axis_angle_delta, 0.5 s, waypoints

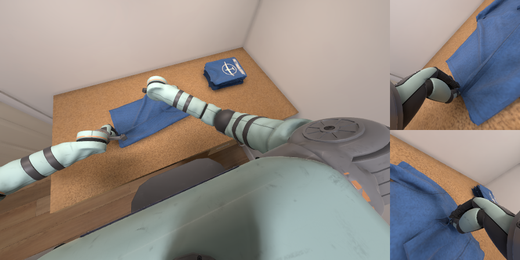R 537 -103 832, 0 0 -100, 64 -77 0, 0, tips 13 44 100, 19 47 105, 7 49 106. L 434 213 822, 0 0 -100, -99 -14 0, 0, tips 12 -42 101, 19 -45 105, 6 -42 103. Base. Camera 93 -24 1395, 38 -19 -91, -38 -92 3

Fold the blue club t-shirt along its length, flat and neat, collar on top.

right position: 0.0 0.0 -0.5; rotation: -0.11 0.10 -0.99 0.5; thumb: 0.5 2.3 -1.7; index: -0.3 -2.2 -1.2; middle: -0.3 -1.4 -0.8
left position: 0.0 0.0 -0.3; thumb: 0.6 -2.7 -1.9; index: -0.3 2.4 -1.4; middle: -0.1 0.8 -0.5
base: 0.0 0.0 0.0
